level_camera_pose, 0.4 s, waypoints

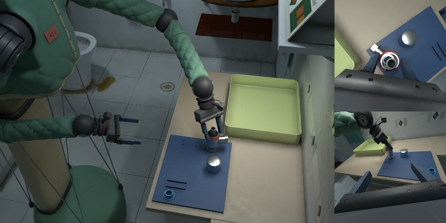R -157 1085 1045, 94 31 13, 14 0 -99, 110. L 157 1162 1092, 22 89 -39, -87 0 -50, 58. Camera 2050, -2 69 73, 100 3 0
R461771511594531513514500401110 L539790523522589461413500450058

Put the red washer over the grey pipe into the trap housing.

L539791523522589461413500450069
